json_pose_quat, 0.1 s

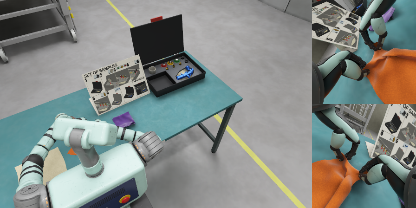R 518 -94 15, 21 27 -94, 90 -42 8, 0, tips 13 37 101, 17 47 104, 4 46 103. L 563 -32 15, -4 -1 -100, -49 87 1, 0, tips 15 -37 102, 18 -49 105, 3 -49 104. Base. Camera -386 -19 1180, 57 -34 -75, -51 -86 0
{"right": {"position": [0.518, -0.094, 0.015], "rotation": [0.057, -0.828, -0.534, -0.164], "gripper": 0.000, "thumb": [0.013, 0.037, 0.101], "index": [0.017, 0.047, 0.104], "middle": [0.004, 0.046, 0.103]}, "left": {"position": [0.563, -0.032, 0.015], "rotation": [0.020, 0.254, -0.967, -0.001], "gripper": 0.000, "thumb": [0.015, -0.037, 0.102], "index": [0.018, -0.049, 0.105], "middle": [0.003, -0.049, 0.104]}, "base": [0.000, 0.000, 0.000]}

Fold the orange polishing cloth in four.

{"right": {"position": [0.516, -0.092, 0.024], "rotation": [0.057, -0.828, -0.533, -0.164], "thumb": [0.015, 0.047, 0.097], "index": [0.017, 0.039, 0.101], "middle": [0.004, 0.044, 0.103]}, "left": {"position": [0.562, -0.029, 0.023], "rotation": [0.020, 0.253, -0.967, -0.002], "thumb": [0.015, -0.047, 0.098], "index": [0.017, -0.039, 0.101], "middle": [0.003, -0.045, 0.103]}}
